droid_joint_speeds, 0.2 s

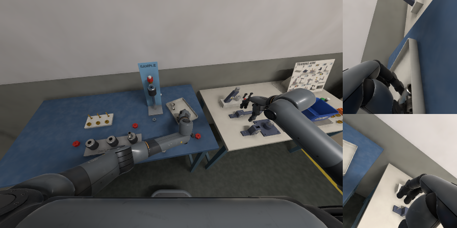R joints -12 65 5 124 48 -64 28, 503 -401 226, 1 0 -100, 100 0 1, 69, tips 17 4 124, 27 90 124, 6 89 124, -13 40 66. L joints 36 3 -68 56 -28 -55 51, 616 -68 23, 44 41 -80, -82 55 -17, 4, tips 16 -31 123, 25 -60 125, 6 -44 72, -13 -40 63. Torso joints 798. Base. Head 0 52. Camera 125 0 696, 62 0 -79, 0 -100 0

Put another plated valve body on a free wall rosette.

[0.00, 0.00, 0.00, 0.00, 0.00, 0.00, 0.00, 0.28, 0.000, 0.000, 0.000, 0.000, 0.000, 0.000, 0.000, 0.000, 0.000, 0.000, 0.000, 0.000, 0.12, -0.09, 0.03, -0.25, 0.05, 0.13, 0.02, 1.00, 0.000, 0.000, 0.000, 0.000, 0.000, 0.000, 0.000, 0.000, -0.007, 0.000, 0.000, -0.006, 0.000, 0.000, 0.000, 0.00, 0.00, 0.00]
